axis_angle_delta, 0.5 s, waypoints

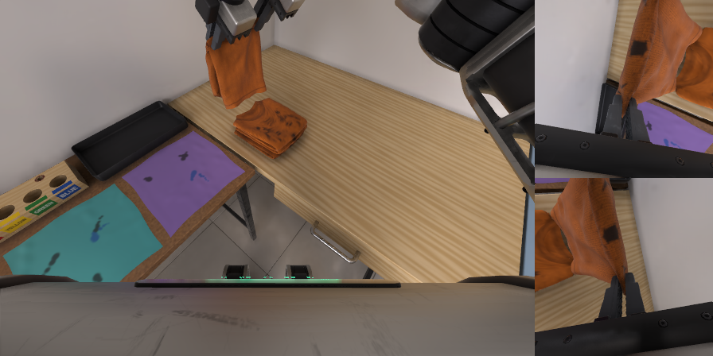R 670 26 1062, 38 51 -77, 52 57 63, 7. L 569 117 1062, 46 44 -77, -52 -57 -64, 7. Base. Head 0 58. Camera 109 0 1232, 53 0 -85, 0 -100 0

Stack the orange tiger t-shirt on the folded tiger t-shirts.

right position: 0.8 0.5 -0.8; rotation: 0.11 -0.37 0.92 1.6; gripper: 0.7
left position: 0.7 0.3 -0.7; rotation: 0.25 -0.26 0.93 1.7; gripper: 0.5
base: 0.0 0.0 0.0
head: 0.0 -0.1
